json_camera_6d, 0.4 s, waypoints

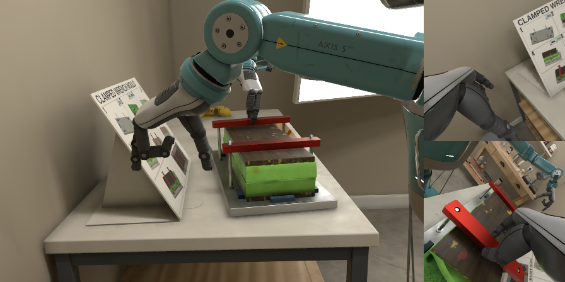R 112 -64 1075, -4 97 22, 10 23 -97, 12, tips 17 28 124, 16 66 125, 7 45 63. L -60 32 552, 6 83 55, 100 -1 -9, 62, tips 15 5 124, 15 -99 125, 6 -43 74. Base. Camera 1136, -5 -97 -24
{"right": {"position": [0.112, -0.064, 1.075], "rotation": [0.994, 0.020, 0.108, 0.100, 0.226, -0.969], "gripper": 0.012, "thumb": [0.017, 0.028, 0.124], "index": [0.016, 0.066, 0.125], "middle": [0.007, 0.045, 0.063]}, "left": {"position": [-0.060, 0.032, 0.552], "rotation": [0.064, -0.557, 0.828, 0.996, -0.014, -0.086], "gripper": 0.062, "thumb": [0.015, 0.005, 0.124], "index": [0.015, -0.099, 0.125], "middle": [0.006, -0.043, 0.074]}, "base": [0.000, 0.000, 0.000]}

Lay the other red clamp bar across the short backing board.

{"right": {"position": [0.113, -0.063, 1.074], "rotation": [0.994, 0.017, 0.104, 0.098, 0.223, -0.970], "gripper": 0.000, "thumb": [0.019, 0.061, 0.110], "index": [0.021, 0.033, 0.110], "middle": [0.007, 0.045, 0.063]}, "left": {"position": [-0.059, 0.032, 0.552], "rotation": [0.064, -0.557, 0.828, 0.996, -0.014, -0.086], "gripper": 0.061, "thumb": [0.015, 0.005, 0.125], "index": [0.015, -0.099, 0.125], "middle": [0.006, -0.044, 0.074]}, "base": [0.000, 0.000, 0.000]}
